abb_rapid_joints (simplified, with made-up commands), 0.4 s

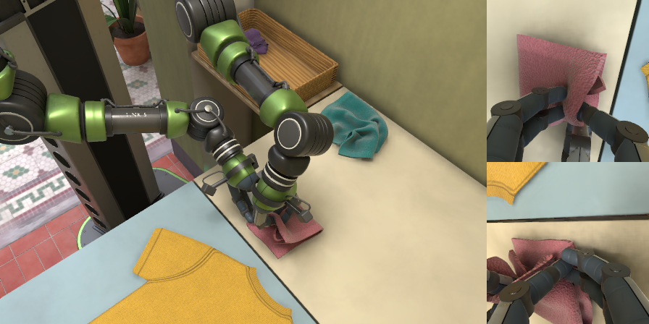R joints -46 -6 83 -72 -63 -87, 467 -38 21, 45 -15 -88, -83 28 -48, 0, tips 0 -4 146, 12 2 147, -12 2 146. L joints -26 20 71 32 -86 96, 521 -38 62, 5 13 -99, -32 -94 -14, 0, tips 0 8 143, 12 -9 145, -12 -9 145. Torso joints 746. Base. Camera 683 -412 776, -33 51 -79, 84 54 0
T_ROB_R: MoveAbsJ [-46.3,-5.6,83.3,-72.2,-62.5,-86.8], v10, fine, tool0;
T_ROB_R: g_MoveTo 0.0;
T_ROB_R: Set_thumb [0.0,-4.1,146.2];
T_ROB_R: Set_index [11.5,1.6,147.1];
T_ROB_R: Set_middle [-11.5,2.2,146.4];
T_ROB_L: MoveAbsJ [-26.2,19.6,70.6,31.6,-86.0,96.3], v10, fine, tool0;
T_ROB_L: g_MoveTo 0.3;
T_ROB_L: Set_thumb [0.0,8.4,142.7];
T_ROB_L: Set_index [11.5,-9.3,145.2];
T_ROB_L: Set_middle [-11.5,-8.8,144.8];
Set_torso [745.7];
Set_base [0.0,0.0,0.0];

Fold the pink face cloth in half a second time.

T_ROB_R: MoveAbsJ [-46.1,-5.6,82.9,-72.2,-62.2,-86.6], v10, fine, tool0;
T_ROB_R: g_MoveTo 0.1;
T_ROB_R: Set_thumb [0.0,4.0,142.5];
T_ROB_R: Set_index [11.5,-5.4,144.0];
T_ROB_R: Set_middle [-11.5,-2.4,144.5];
T_ROB_L: MoveAbsJ [-26.0,19.5,71.7,31.6,-87.0,96.6], v20, fine, tool0;
T_ROB_L: g_MoveTo 0.0;
T_ROB_L: Set_thumb [0.0,1.7,139.7];
T_ROB_L: Set_index [11.5,-3.7,142.9];
T_ROB_L: Set_middle [-11.5,-3.3,142.6];
Set_base [0.0,-0.2,0.0];
